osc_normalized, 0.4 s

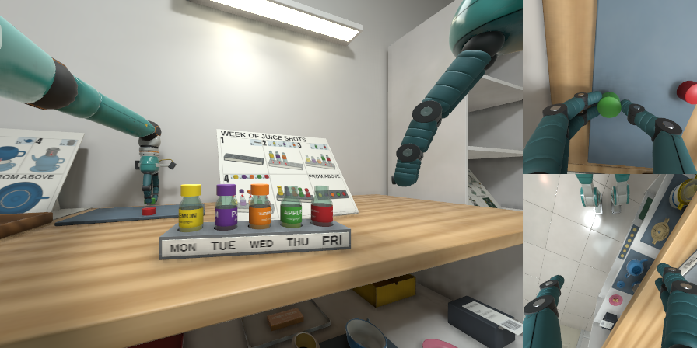R 372 14 130, 0 0 -100, 0 100 0, 126, tips 0 -75 146, 12 74 147, -12 74 147. L 304 768 39, 1 0 -100, -38 -93 0, 25, tips 0 22 145, 12 -19 147, -12 -20 146. Base. Head 46 0. Camera 159 65 126, 70 72 0, 72 -70 0

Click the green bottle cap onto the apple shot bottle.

[0.000, 0.000, 0.000, 0.000, 0.000, 0.000, -1.00, 0.000, 0.000, 0.000, 0.000, 0.000, 0.000, 0.000, 0.000, 0.000, -0.012, -0.398, 0.199, -0.004, 0.002, -0.052, 0.84, 0.000, -0.010, -0.003, 0.000, 0.000, 0.000, 0.000, 0.005, -0.006, 0.000, 0.000, 0.000, 0.000, 0.000]
